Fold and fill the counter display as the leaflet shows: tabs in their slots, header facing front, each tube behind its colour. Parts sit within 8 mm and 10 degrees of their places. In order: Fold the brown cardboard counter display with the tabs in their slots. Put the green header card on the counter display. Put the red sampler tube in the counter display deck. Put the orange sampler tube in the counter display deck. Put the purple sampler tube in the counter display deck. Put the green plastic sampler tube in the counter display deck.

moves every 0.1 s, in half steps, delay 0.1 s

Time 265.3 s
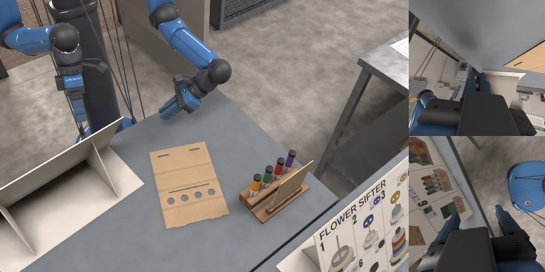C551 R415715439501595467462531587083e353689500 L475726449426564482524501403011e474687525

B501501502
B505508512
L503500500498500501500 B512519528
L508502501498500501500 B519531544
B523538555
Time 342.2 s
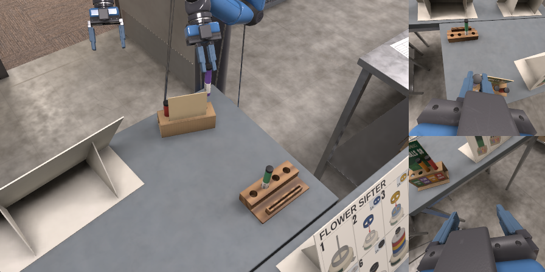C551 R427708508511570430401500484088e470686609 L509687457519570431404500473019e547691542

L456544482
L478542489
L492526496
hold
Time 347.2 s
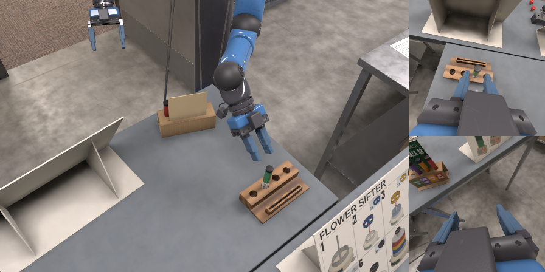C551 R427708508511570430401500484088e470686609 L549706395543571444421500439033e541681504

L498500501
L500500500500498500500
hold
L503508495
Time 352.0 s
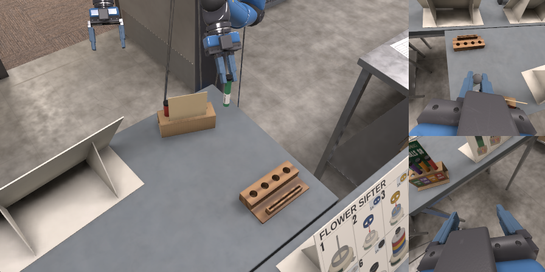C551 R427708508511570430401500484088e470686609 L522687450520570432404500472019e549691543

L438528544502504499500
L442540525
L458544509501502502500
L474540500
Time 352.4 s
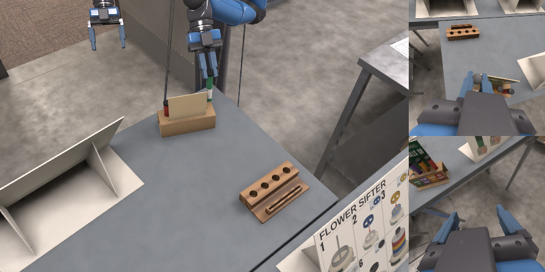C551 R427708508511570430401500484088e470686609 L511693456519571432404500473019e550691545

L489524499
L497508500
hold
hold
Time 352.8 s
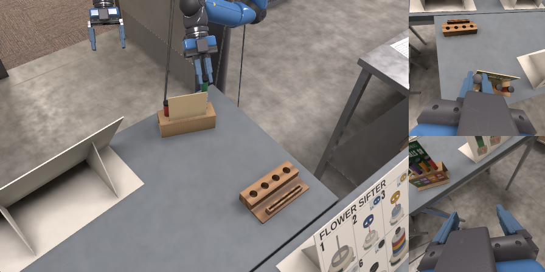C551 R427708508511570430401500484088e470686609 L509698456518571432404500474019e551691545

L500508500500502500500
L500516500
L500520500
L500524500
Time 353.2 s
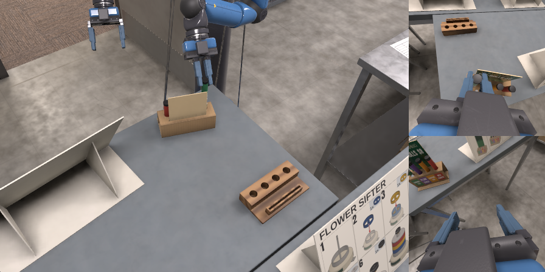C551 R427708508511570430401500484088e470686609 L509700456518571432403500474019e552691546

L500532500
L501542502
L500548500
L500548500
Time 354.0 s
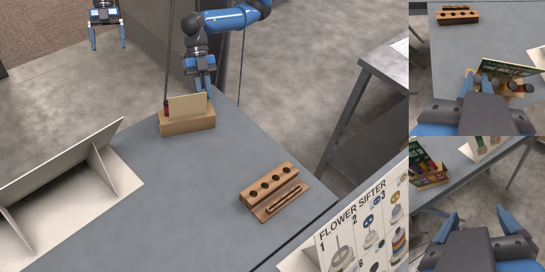C551 R427708508511570430401500484088e470686609 L509716456518571432403500474019e556691550

L500504500501500502508
hold
hold
hold
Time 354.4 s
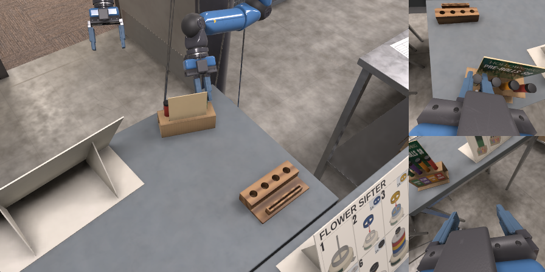C551 R427708508511570430401500484088e470686609 L509717456517571432403499474027e556691550

hold
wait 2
L496490508
L494482518
L493472526
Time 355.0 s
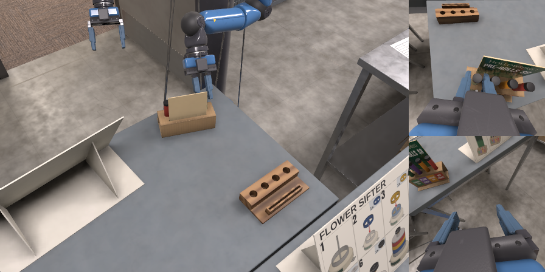C551 R427708508511570430401500484088e470686609 L509715458517572432403499474027e556691550

L493466535
L489470546
L486478556
L484480562
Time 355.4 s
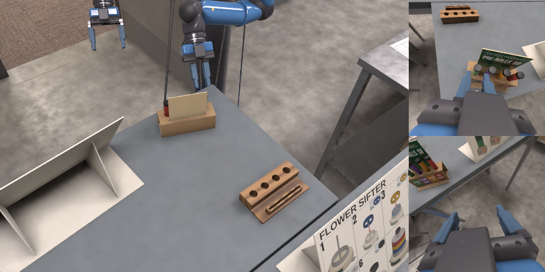C551 R427708508511570430401500484088e470686609 L506708468517571432403499474027e559690551

L484478562
L487482550
L491490536500500500500
L495494519
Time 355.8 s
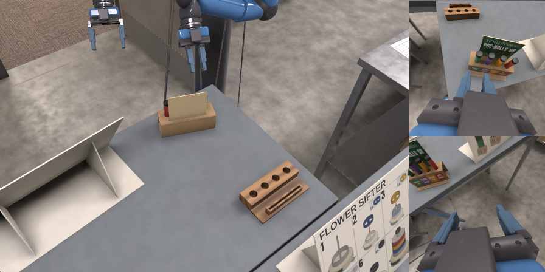C551 R427708508511570430401500484088e470686609 L503704479517571432403499475027e562690550

hold
hold
hold
hold
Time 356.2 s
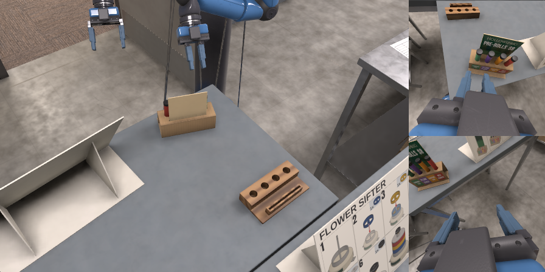C551 R427708508511570430401500484088e470686609 L503704480517571432403499475027e562690549

hold
hold
hold
hold
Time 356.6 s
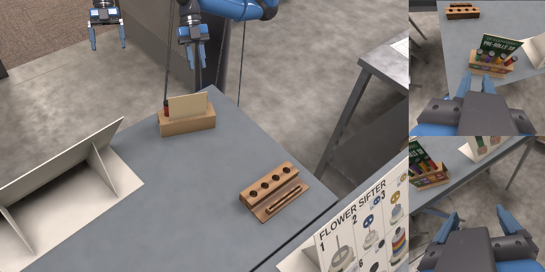C551 R427708508511570430401500484088e470686609 L503704480517571432403499475027e562690549

hold
hold
hold
hold
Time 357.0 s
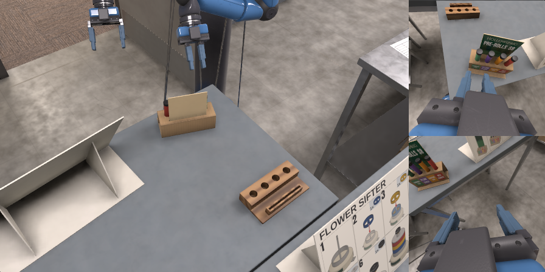C551 R427708508511570430401500484088e470686609 L503704480517571432403499475027e562690549

done
